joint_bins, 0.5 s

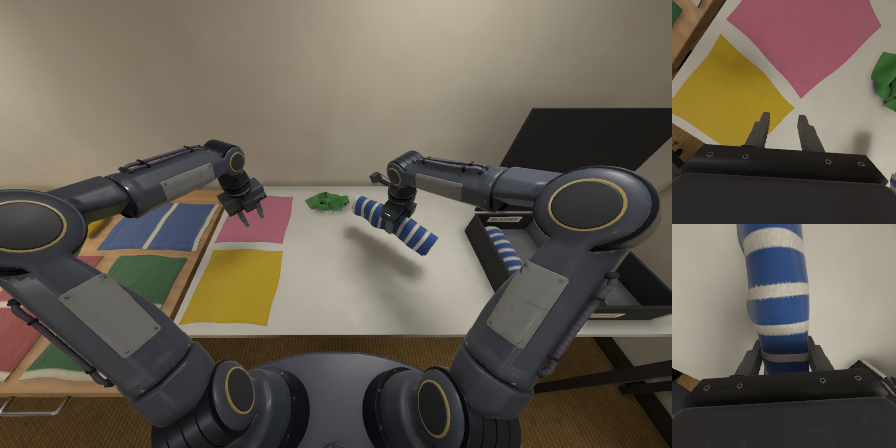R joints 4 32 22 91 -43 65 -15, 520 -184 157, 13 -10 -99, 75 -64 16, 56. L joints 26 30 40 87 -42 72 64, 515 254 182, 9 0 -100, 64 -76 6, 40. Torso joints 496. Base. Head 0 49. Camera 51 1 687, 66 0 -75, 0 -100 0

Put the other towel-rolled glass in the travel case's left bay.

160 98 109 140 143 123 137 123 128 128 128 128 128 128 128 92 128 128 128 128 128 128
